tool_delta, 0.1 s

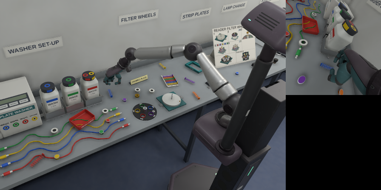R -127 923 1177, 1 100 0, -99 1 -17, 12, tips 17 28 107, 17 67 108, 6 43 74, -10 40 66, -22 39 59. Base. Camera 1007, 4 64 76, 100 -6 0

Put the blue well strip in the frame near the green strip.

R487519526499500482500t500500500i500499500m500500500r500500499l500500500
